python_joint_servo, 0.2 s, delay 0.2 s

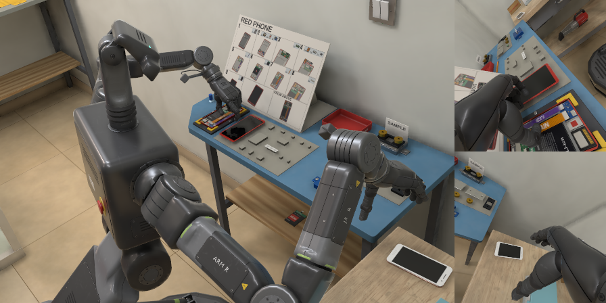R joints 52 77 -9 112 78 -94 23, 429 -425 248, 0 0 -100, 100 0 0, 96, tips 15 -12 123, 21 106 124, 4 106 125, -13 107 122, -28 104 102. L joints 65 75 -67 89 122 -66 -73, 446 369 26, 2 -7 -100, -27 96 -8, 39, tips 14 -10 115, 15 -84 116, 6 -43 74, -10 -41 64, -22 -40 58. Torso joints 224. Base. Camera -128 -988 993, 30 74 -60, 88 -45 -12
right.servo_j([0.902, 1.351, -0.162, 1.953, 1.366, -1.644, 0.410])
right.gripper.move(0.096)
right.move_thumb(0.015, -0.012, 0.123)
right.move_index(0.021, 0.106, 0.124)
right.move_middle(0.004, 0.106, 0.125)
right.move_ring(-0.013, 0.107, 0.122)
right.move_little(-0.028, 0.104, 0.102)
left.servo_j([1.138, 1.316, -1.164, 1.560, 2.129, -1.155, -1.269])
left.gripper.move(0.039)
left.move_thumb(0.014, -0.010, 0.115)
left.move_index(0.015, -0.084, 0.116)
left.move_middle(0.006, -0.043, 0.074)
left.move_ring(-0.010, -0.041, 0.064)
left.move_little(-0.022, -0.040, 0.058)
torso.move(0.224)
base.move(0.000, 0.000, 0.000)

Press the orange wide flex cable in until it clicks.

left.servo_j([1.112, 1.326, -1.164, 1.571, 2.145, -1.123, -1.284])
left.move_thumb(0.015, -0.009, 0.116)
left.move_ring(-0.010, -0.040, 0.066)
left.move_little(-0.021, -0.039, 0.060)
